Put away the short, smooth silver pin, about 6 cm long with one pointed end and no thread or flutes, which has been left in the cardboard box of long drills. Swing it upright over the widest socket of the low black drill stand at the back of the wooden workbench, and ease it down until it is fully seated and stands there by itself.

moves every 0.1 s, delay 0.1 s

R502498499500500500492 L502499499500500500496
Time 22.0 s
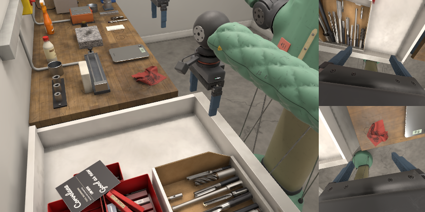C539 R497607527500600500467500594110e563526632 L529616395500600500467500594110e609579300

L500501497
R502499500500500500483 L499505493501500500487
L496513485502500501500
R501498499500500500492 L492522476502500501486
L490529469503500501500
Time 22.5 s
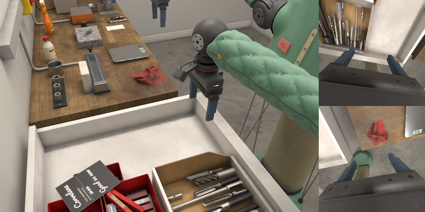C539 R497608527500600500467500594086e563526632 L527620391500600502467498594085e611581299

R502498499500500500491 L488532466504500502486
L487534466503499502500
R502499500500500501492 L488535466503499502484e514519494
L488536469503500502500e511517496
R501498500500500500491 L489538471503500502500e510518496
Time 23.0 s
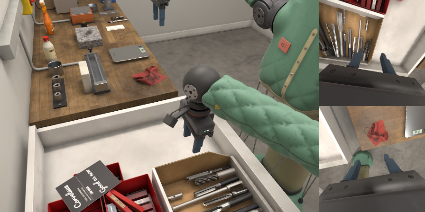C539 R497607526500600500467500594068e563526633 L520639373497600508466492594050e621593294

L490540476e505520498
R501498500500500500492 L491537481502500501496e501518500
L493540488e499518500
R501498501500500500491 L495540494e495517502
L497541498e493519503
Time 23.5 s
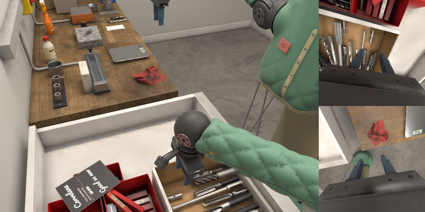C539 R497608526500600500467500594043e563526633 L514661362496599512466488593046e626601292

R501497500500500500492 L497538500e491516504
R502500500 L498532500e491514504
L499522500e493510503
L500510501
hold
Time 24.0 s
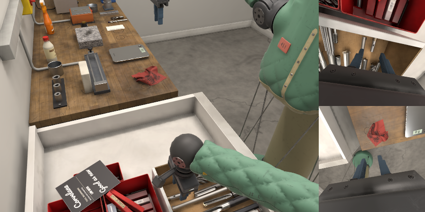C539 R497607526500600500467500594034e563526632 L513678362496599512466488593046e624609293

L501498500
hold
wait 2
R502498500
R503497500 L502498500
L502497500
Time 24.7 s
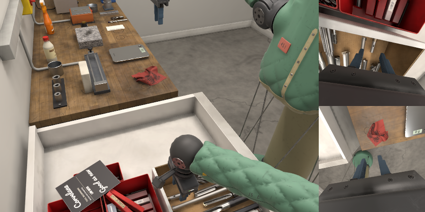C539 R497607526500600500467500594034e563526633 L513679362496599511466488593046e624609293

hold
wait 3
R501498501
R501498502500501501500
R500497503
R499496505499501500500
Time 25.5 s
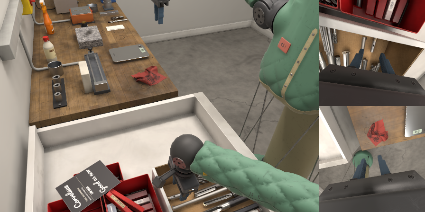C539 R497607527500600500467500594034e563526633 L513678362496599511466488593046e624609293

R499496506498502500500
R498496507498503500500e500501500
R498495509499503500500e501499500
R498494510498503501500e502501501
R497494510498504501500
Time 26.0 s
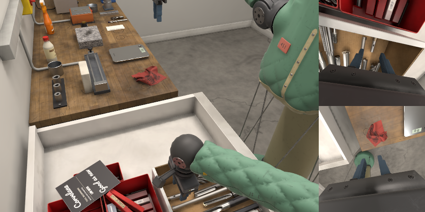C539 R496606530500600497471503596034e566529636 L513678362496599511466488593046e624609293

R496495512498504500500
R496494513497504500500
R496494513497504501500e504507506
R496494514497505501500e505505506
R496494515496505500500e505507507
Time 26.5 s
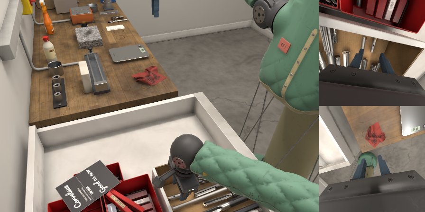C539 R493603537499600492478508597034e570534642 L513678362496599511466488593046e624609293

R496494516496505500500e505509508
R496495516496505500500e504511508
R495496516495506500500e504512508
R495497516495506500500e504513508
R495496517495505500500e504515509
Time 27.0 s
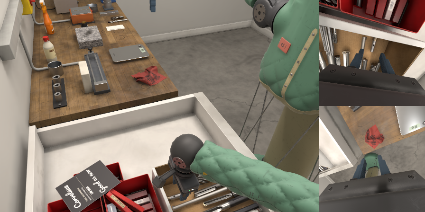C539 R490601545498599484488516598034e576542649 L513678362496599511466488593046e624609293

R495496516494505500500e504516509
R495497516494505499500
R496499515494505499500
R495500514494506499500
R495500513494505499500e500518506
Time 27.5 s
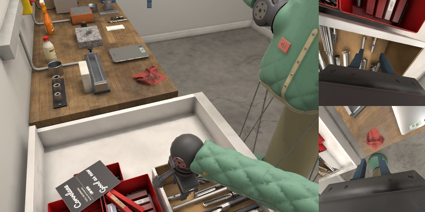C539 R486601554497596473497527596034e580555656 L513678362496599511466488593046e624609293

R495501512493504499500e500517505
R495502511493504499500e498521505
R494503510493504499500e496525505
R494504508493504498500e493527504
R494504506493503498500e491529503
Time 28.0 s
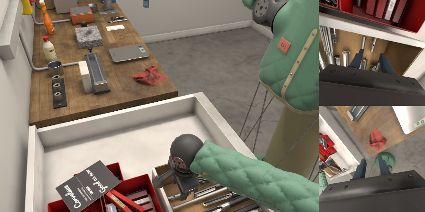C539 R482602560496592461506540592034e582568661 L513678362496599511466488593046e624609293

R493505504493503498500e489532502
R492506501493502498500e485539501
R492507498493501498500e481543499
R491508495493501497500e479546498
R490510493494500497500e475547494
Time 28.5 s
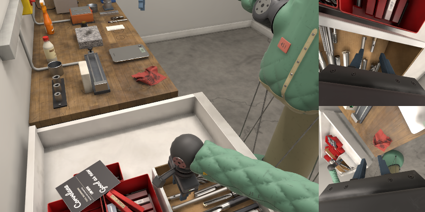C539 R476606562498586448512552585034e579581662 L513678362496599511466488593046e624609293

R488512490494499498500e472548492
R487514487494499498500e471548489 Le495501501
R487515482494498498500e468546487
R485516477495497498500e465545483
R485517473496496498500e462540479
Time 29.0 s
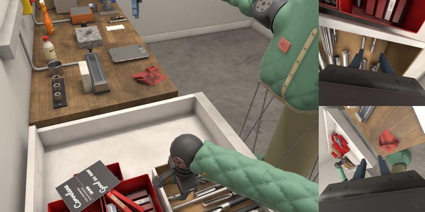C539 R469613556503579439514560578034e569599659 L513678362496599511466488593046e624609293

R485518470497496498500e462535477
R485517467497495498500e462530475
R486515464498494498500e460526472
R487514461499494499500e460522470
R488512459499494499500e461518469
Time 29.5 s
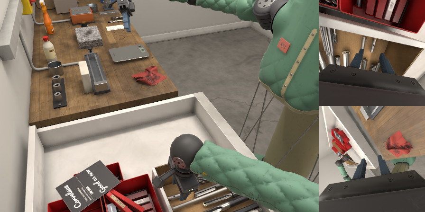C539 R460623539512575435510564576034e551614648 L513678362496599511466488593046e624609293

R489510457500494500500e461515467
R490508456501494500500e462512466
R492506454501493500500e462508464
R493504454501493501500e463502464
R494502455502493501500e464499463
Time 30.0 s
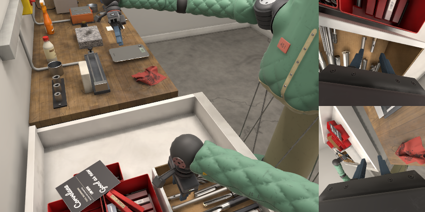C539 R453630516521575437501564577034e533620632 L513678362496599511466488593046e624609293

R496501454503493501500e464497461
R497499456503493502500e467496461
R498498457504493503500e469491462
R498497457504494503500e470489461
R499496458504494503500e472488461
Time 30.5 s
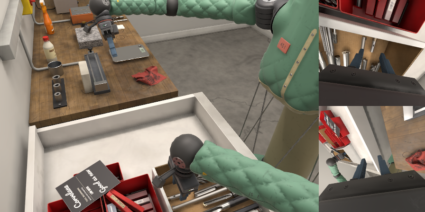C539 R450631492528579445489560580034e517616615 L513678362496599511466488593046e624609293

R500495461505494503500e474486461
R501495464505494503500e476484462
R502494466505494503500e479484464
R501493468505495504500e480484463
R501492469505495504500e482481464
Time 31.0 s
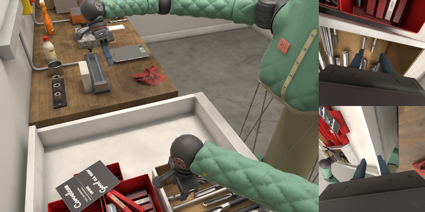C539 R450629471529585455477552583034e505607598 L513678362496599511466488593046e625609293

R502493471505496504500e483481464
R502493474505496504500e486482468
R502493477505496504500e487484467
R501492479505496504500e489483469
R501493481505497504500e491482471
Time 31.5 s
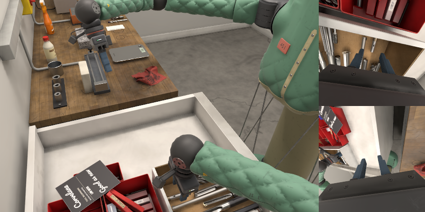C539 R450626455526590466466541585034e498596583 L513678362496599512466488593046e625608293

R502493482504497504500e492485473
R502493484504497504500e493486474
R501492487504498504500e494486476
R501494489504498503500e495489477
R500493490503498503500e495489477
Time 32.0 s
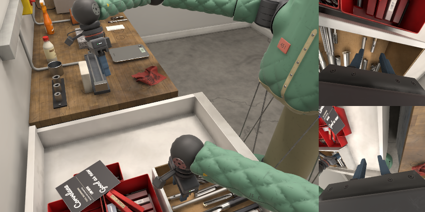C539 R450623445521595476459531586034e495586572 L513678362496599512466488593046e625609293

R501495491503498503500e496490479
R501494493502499502500e496491480
R501495495502499502500
R501495496502499502500
R501497497
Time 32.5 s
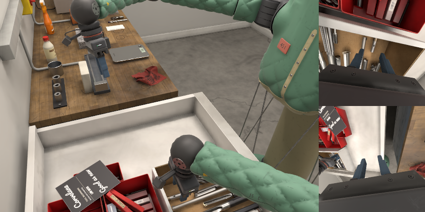C539 R450621440518597481455525586034e494579566 L513678362496599512466488593046e625609293

R500497498501500501500
hold
R501498501
hold
hold
hold
